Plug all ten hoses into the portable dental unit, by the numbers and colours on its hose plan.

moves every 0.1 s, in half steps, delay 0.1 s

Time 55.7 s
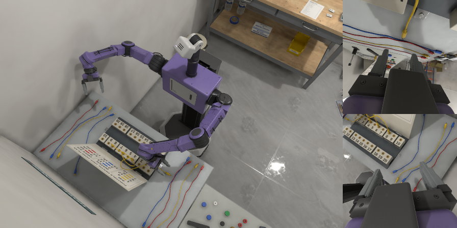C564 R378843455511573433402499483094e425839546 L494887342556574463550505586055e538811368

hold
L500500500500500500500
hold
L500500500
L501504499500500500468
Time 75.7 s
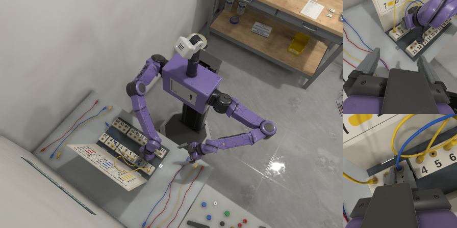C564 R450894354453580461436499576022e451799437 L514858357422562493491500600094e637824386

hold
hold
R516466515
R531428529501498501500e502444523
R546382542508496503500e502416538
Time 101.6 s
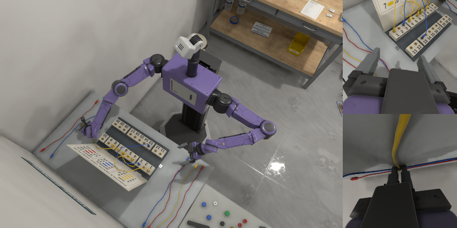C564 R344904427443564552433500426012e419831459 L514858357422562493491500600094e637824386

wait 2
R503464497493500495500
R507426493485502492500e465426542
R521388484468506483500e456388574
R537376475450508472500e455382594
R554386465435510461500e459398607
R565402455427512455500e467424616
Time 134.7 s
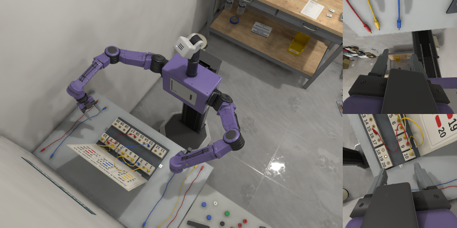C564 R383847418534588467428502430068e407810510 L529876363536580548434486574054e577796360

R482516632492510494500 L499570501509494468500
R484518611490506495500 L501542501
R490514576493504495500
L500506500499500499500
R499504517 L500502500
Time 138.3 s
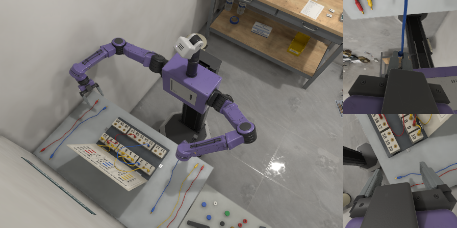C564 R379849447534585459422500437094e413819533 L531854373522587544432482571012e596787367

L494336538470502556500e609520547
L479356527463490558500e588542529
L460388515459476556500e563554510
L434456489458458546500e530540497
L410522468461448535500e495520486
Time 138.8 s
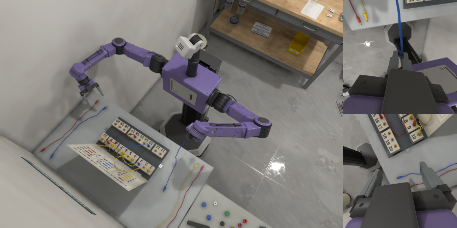C564 R379849447534585459422500437094e413819533 L528827379486597522437474573012e616790375

L385570450466452525500
L366588443468464521500
L354586440465480518500
L349580443462492515500
L347574444461502511500
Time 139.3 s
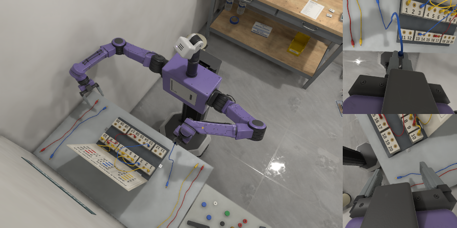C564 R379849447534585459422500437094e413819533 L505839370469595494423479560012e608789371

L346572445459508508500
L346576445460510506500e339482483
L349582445460510506500e339502489
L360596446463510507500e348522489
L377612450464508508500e362540493
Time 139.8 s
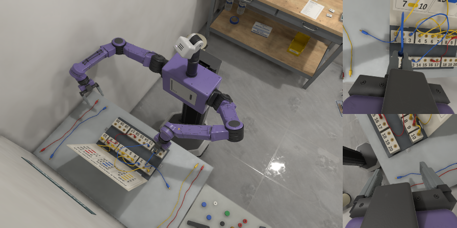C564 R379849447533585459422500437094e413819533 L476853359465589471426492567012e579783367

L406630453471506510500e386556490
L434640460478504512500e410568487
L456636467e428572486
L470620473491502505500e445568487
L484584482
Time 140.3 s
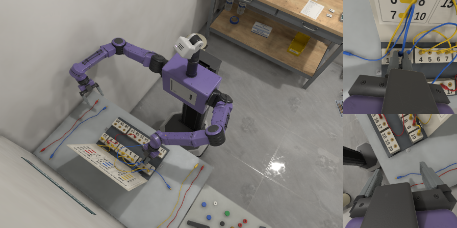C564 R379849447534585459422500437094e413819533 L459877351459581459428499570012e557792365

R500500500 L493548490
L499520496499500501500
hold
hold
hold
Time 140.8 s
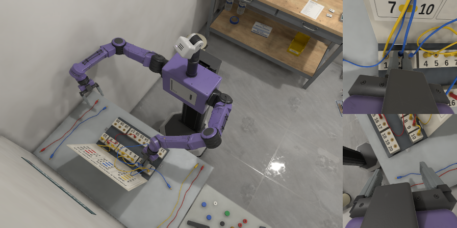C564 R379849447534585459422500437094e413818533 L458886349458580457428500570012e553799364

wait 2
L501514499
L501528499
L501536499
L501534499
L500530500
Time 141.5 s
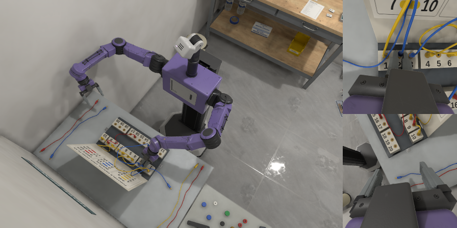C564 R379849447534585459422500437094e413818533 L458889349458580457428500570012e552800363

L500524500
L500516500
L500512500
hold
hold
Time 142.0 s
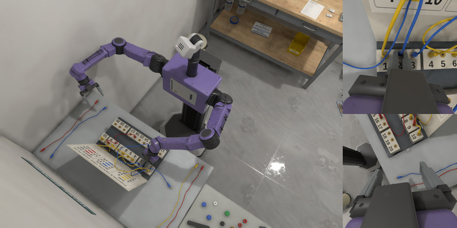C564 R379849447534585459422500437094e413818533 L458892349458580457428500570012e551802363

hold
L500506500501500499500
hold
hold
L501518499503500497500
L501530499504500496500
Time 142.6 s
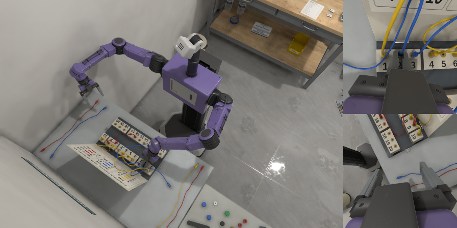C564 R379849447534585459422500437094e413818533 L458893349458580457428500570012e550802363

L503538497506500495500
L503542497506500492500
L504540496
hold
hold
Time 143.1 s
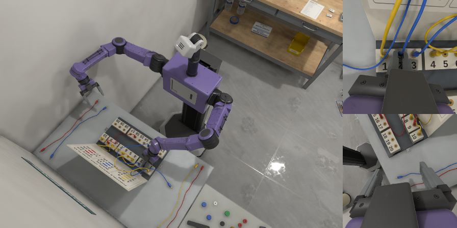C564 R379849448533585458422500437094e413818533 L458895349459580457428500570012e549804363

L503532497
L500520497504500496500
L499506499501500499500
L499500499500500500500
L499496499500500500510e506500497
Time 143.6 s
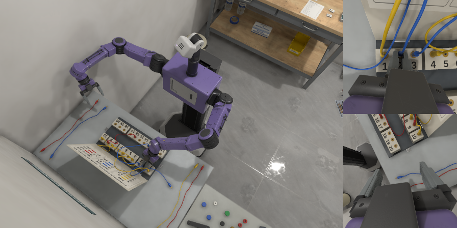C564 R379849448533585458422500437094e413819533 L458895349459581457428500570012e549803363

hold
hold
L500498500
hold
hold
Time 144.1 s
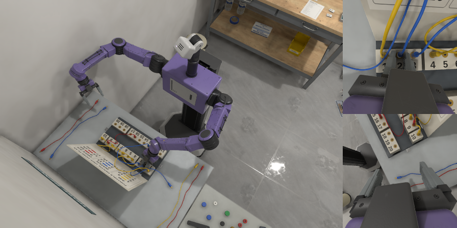C564 R379849447534585459422500437094e413819533 L458894349459581457428500570022e550803363

hold
hold
hold
hold
hold
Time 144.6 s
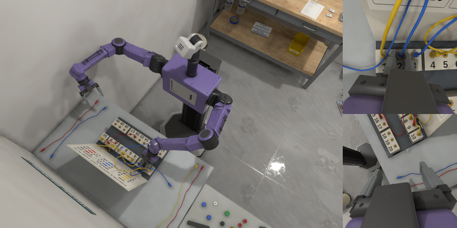C564 R379849447534585459422500437094e413818533 L458895349459581457428500570022e550804363

hold
hold
hold
hold
hold
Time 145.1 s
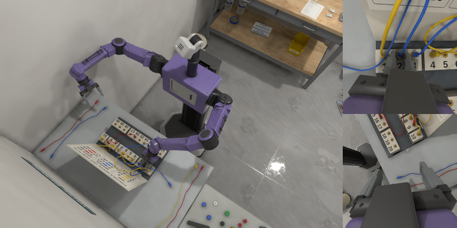C564 R379849447534585459422500437094e413818533 L458895349459581457428500570022e550804363

hold
hold
hold
L515466514
L528428528499502496500
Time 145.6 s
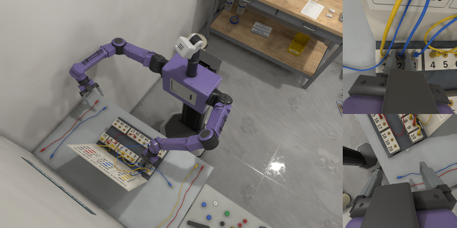C564 R379849447534585459422500437094e413818533 L458895349459581457428500570022e550804363

L542384540495504491500e547416514
L549364545492510483500e553404523
L558368531482522465500e544408531
L563392510473534443500e526420535
L569430487468544426500e505444533
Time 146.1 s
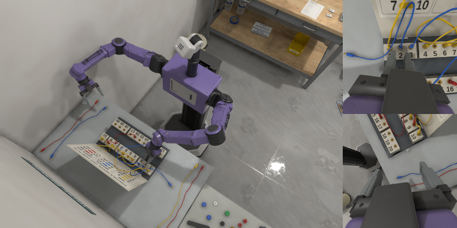C564 R379849447534585459422500437094e413818533 L464878354461581456431506572022e558790366

L568464468469548415533e486468526
L567490455472550409500e475488517
L566504448476552408500e470500511
L565512441484554407500e470512503
L564514437489556407500e473518497
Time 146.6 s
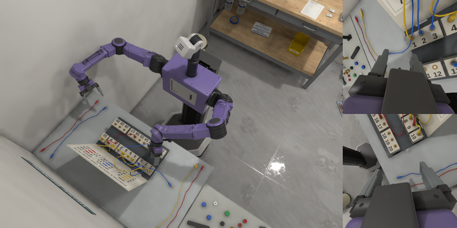C564 R379849447534585459422500437094e413819533 L478867350492584447473550583055e557783370

L564516431495556408500e476526492
L562518428502556409500e479532489
L560526427508556410500e478542485
L556538428513554410500e475550485
L550560436517552412500e464564484
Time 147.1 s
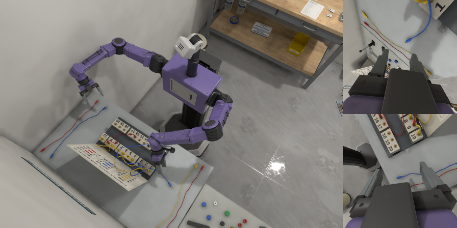C564 R379849447534585459422500437094e413819533 L490870337521579442537549579055e553788369

L544580444520548415500e457578485
L532596461518542424500
L520598474516532440500
L511576488509520462500
hold
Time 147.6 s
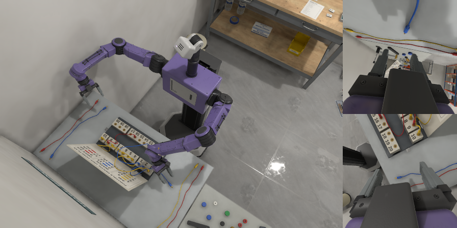C564 R379849447534585459422500437094e413818533 L498885326543568441576508565055e544802366

hold
hold
hold
hold
L505518493500500500467
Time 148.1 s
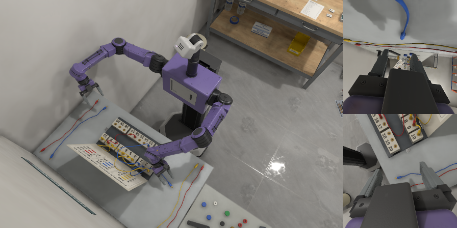C564 R379849447534585459422500437094e413818533 L498890326546565440579500561055e541806367

L512536486
L516554482e502538490
L516560485501498501500e502542490
L512558489
L506552495
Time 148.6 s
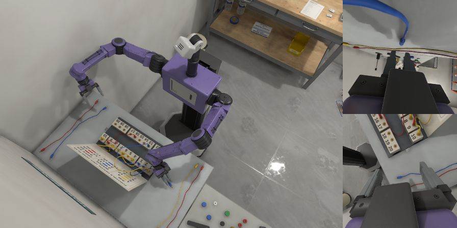C564 R379849447534585459422500437094e413818533 L500895324546565440579500561022e541811366

L501538499500500500500
L500524500
hold
L500504500500500500479
hold
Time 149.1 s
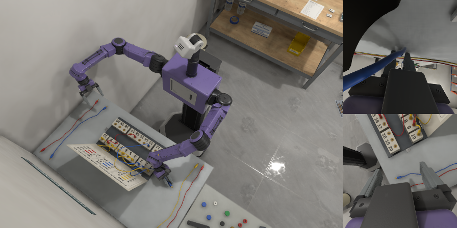C564 R379849447534585459422500437094e413818533 L501904323547566441578500562022e540816366

hold
hold
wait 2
L498464504502500509500
L497424511506496519500e545436487
L494388527512490540500e583402479
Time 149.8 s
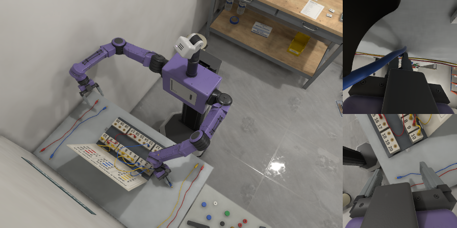C564 R379849447534585459422500437094e413818533 L501904323546566441578500562012e540815366

L493374549518482559500e616396476
L491386567524476575500
L487404579530470584500
L487424584537468585500
L484434590541466584500e651486488
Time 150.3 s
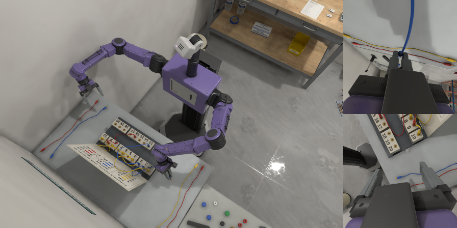C564 R379849447534585459422500437094e413819533 L499883332523585453567520571012e561797362

L484440595545466583500
L483440601548466583500
L484438608552468582500
L484440617555470579500
L477458621557474578500e622564513
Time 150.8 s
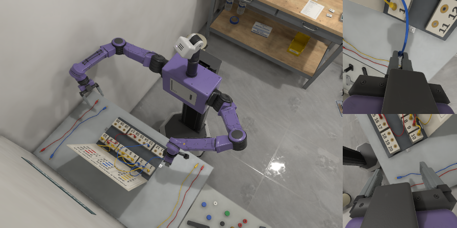C564 R379849447534585459422500437094e413818533 L496871350479596480535526590012e589797361

L470486616558476574500
L459538588548482559500
L452584557537488542500
L450610529521494524500
L455612516512496513500
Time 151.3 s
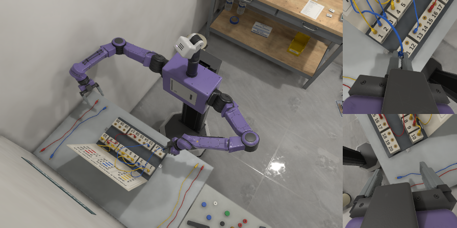C564 R379849447534585459422500437094e413818533 L490871370441580504513505599012e604808362

L470580508505498506500e457532482
L486546505
L496518501
hold
hold
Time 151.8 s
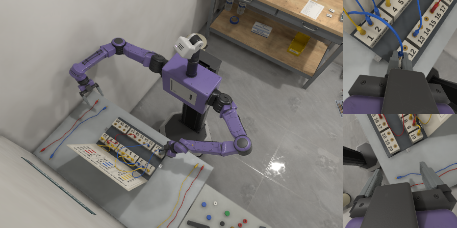C564 R379849447534585459422500437094e413818533 L484885372436577507511500599012e598813358

hold
hold
hold
L503514500
L503526500
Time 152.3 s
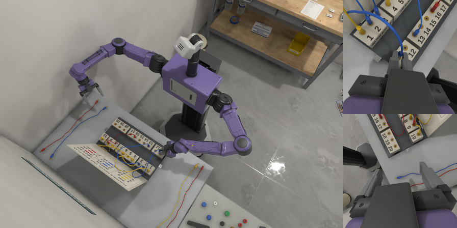C564 R379849447534585459422500437094e413818533 L484886371436577507511500599012e597814358

L503534500
L501532499
L501528499
L500524500
L501518501
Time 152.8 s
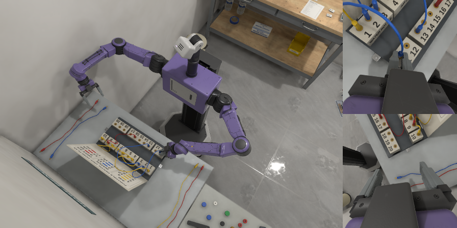C564 R379849447534585459422500437094e413818533 L485891371436577507511500599012e596815358

hold
L500508500500500500500
hold
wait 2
L500516500500500497500
L501528501500500494500
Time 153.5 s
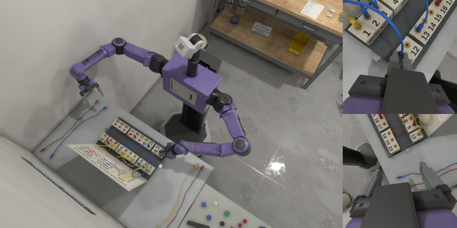C564 R379849447534585459422500437094e413818533 L485893371435576507511500599012e596816358

L501538501500500492500
L503542503501500489500
hold
L503534503
hold
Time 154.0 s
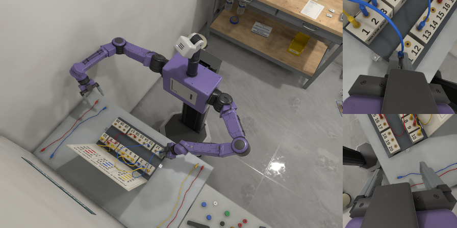C564 R379849448533585459422500437094e413818533 L485895371436577506511501599012e595817357

L501528501
L500516500502500496500
L499502499503500500500
L499496499501500501500
L497492500501500501510
hold
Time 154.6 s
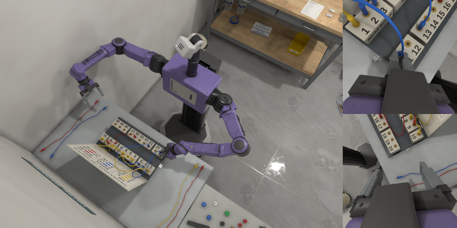C564 R379849447534585459422500437094e413819533 L485895371436577507511500599012e595817357

L497494500
L500498500
hold
hold
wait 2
L521470497e531496510
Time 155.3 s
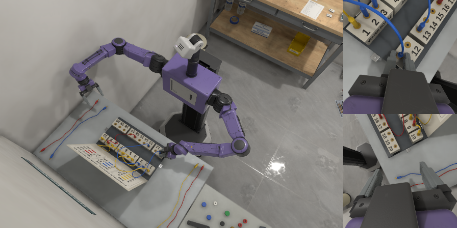C564 R379849447534585459422500437094e413818533 L484894371436576507511500599022e595817357

L541436495501500499500
L560394492504498496500
L571374492509496489500
L581376492521488476500
L592396492533480459500
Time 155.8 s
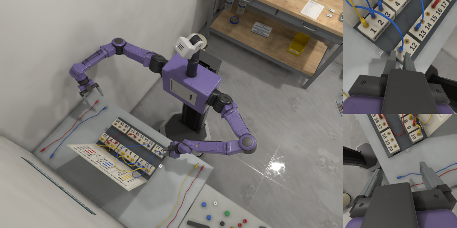C564 R379849447534585459422500437094e413819533 L492882370437577507509498600022e606813361

L601438493544472444500e533478522
L607476493547464433533
L610510490548460427500
L610530487544456423500
L606536483540456419500
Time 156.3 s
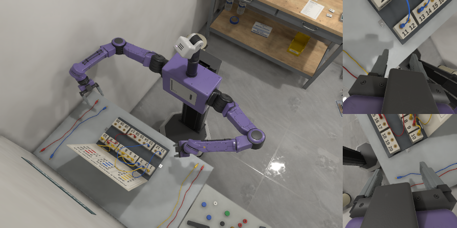C564 R379849447534585459422500437094e413818533 L511870368463591520486474595055e614808366

L602534478537458416500
L595526468536464414500
L590518457534468413500
L581508446536474411500e384462473
L570504437537480410500e360472473
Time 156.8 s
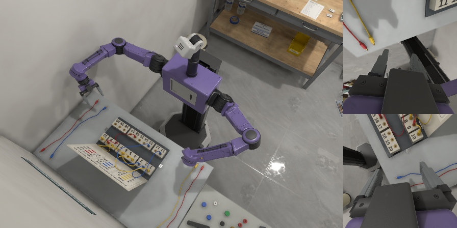C564 R379849447534585459422500437094e413818533 L528875365502593537449469580055e604801363

L554524438534484413500e337498472
L540552445531488418500e326530474
L525578462523492430500e342560480
L514588477516494446500
L508568490506496465500
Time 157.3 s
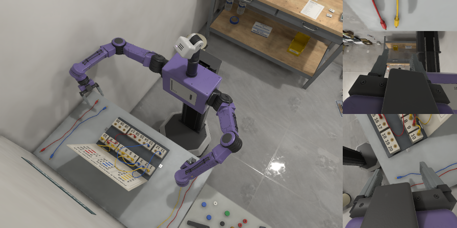C564 R379849447533585459422500437094e413818533 L541882353546565561426490566055e575801358

L504540496
L503516500499500493500
hold
L500502500
hold
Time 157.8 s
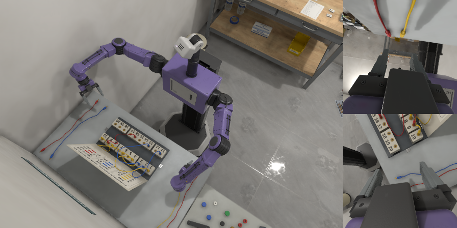C564 R379849447534585459422500437094e413819533 L542890352554555564424500565055e565809357

L500504500500500500467
L505518506
L511536512500502500500
L515552516
L515558514500504500500
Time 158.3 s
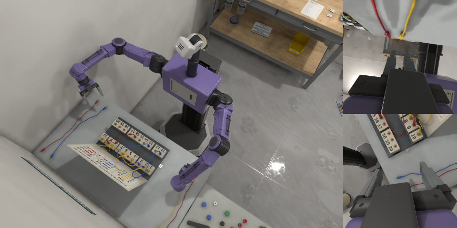C564 R379849447534585459422500437094e413819533 L542892352554555563424500565022e565810357

L511556509
L504550504e494536497
L501538501e497532497
L500524500
L500514500
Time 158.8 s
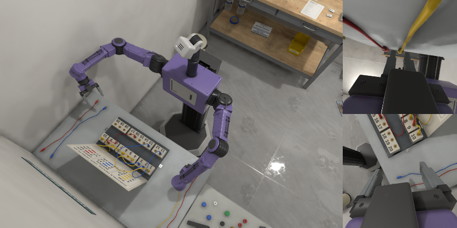C564 R379849447534585459422500437094e413818533 L544902354555555563425500566022e564816357

L500506500500500500479
hold
hold
hold
hold
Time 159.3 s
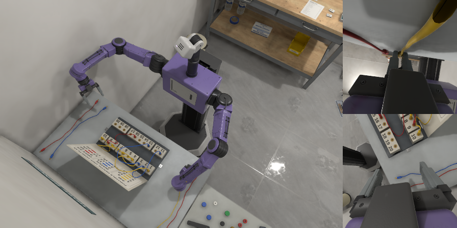C564 R379849447534585459422500437094e413818533 L544904354556555563425500567012e564818357

hold
L500464506496500504500
L499422511491502508500
L499376523485504513500e569384511
L497352538479506519500e589372522
L496344555475510523500e602374535
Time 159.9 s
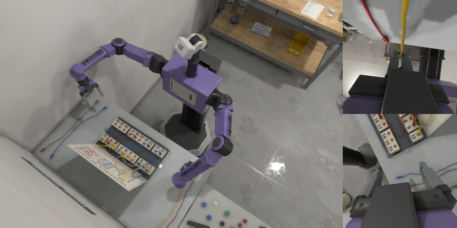C564 R379849447534585459422500437094e413819533 L544893355554560559426500567012e569809357

L494344565472512525500e607382547
L493346573469514525500e605392559
L495348578467516527500e598402567
L493350582465518526500e594414574
L491352586463518528500e585422580
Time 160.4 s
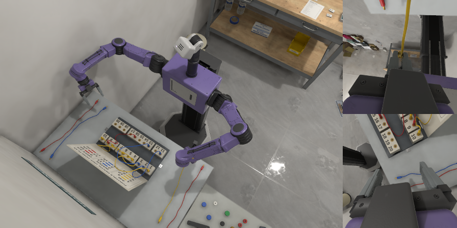C564 R379849447534585459422500437094e413819533 L542863368546579540432502573012e589786366

L481354587460522530500e574436576
L469358585459524532500e559462557
L438374572457530536500e526484525
L407396555458536540500e489492502
L373448520467536541500e447498477
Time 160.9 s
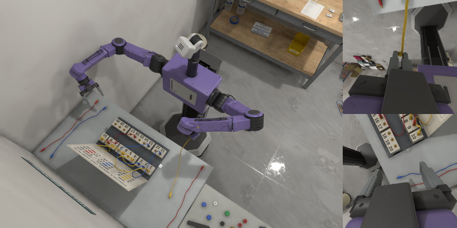C564 R379849447534585459422500437094e413819533 L536836383530595509444510582012e603775378

L349498488477534540500e418506466
L335540466484526536500e400512461
L329558457487518533500e392518460
L327564460487508533500e384522467
L326564465485500535500e381524473
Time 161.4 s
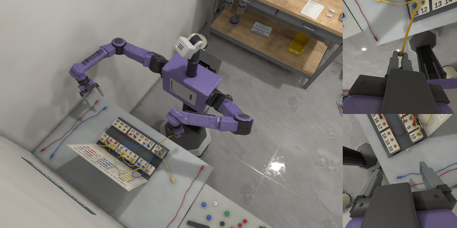C564 R379849447534585459422500437094e413819533 L511836381510599492456512589012e588776373

L323562471485492535500e378526484
L320558476484484536500e376526493
L318556481485478537500e374528506
L320556485485476537500e373530515
L321558486487474539500e373536523
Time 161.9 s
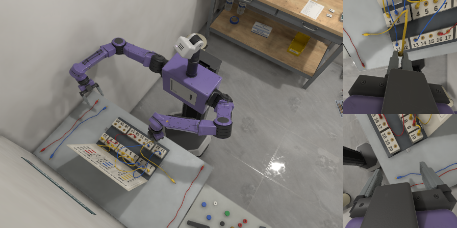C564 R379849447533585459422500437094e413818533 L474849375488597481447510584012e564780370

L324562487487474539500e375544529
L332572484488474540500e381554532
L344588482487478539500e388566534
L377612477487484533500e407572528
L411630473486492526500e425576519
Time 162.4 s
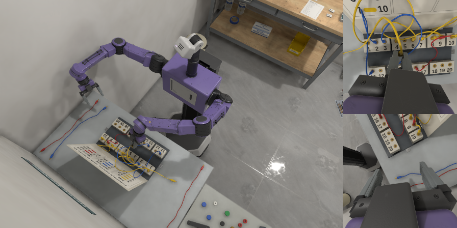C564 R379849447534585459422500437094e413818533 L441862372470590469432502573012e540789375

L445632472489496518500e446574511
L466620474e459568508
L481584482495500507500e473548506
Le487530501
L496520498
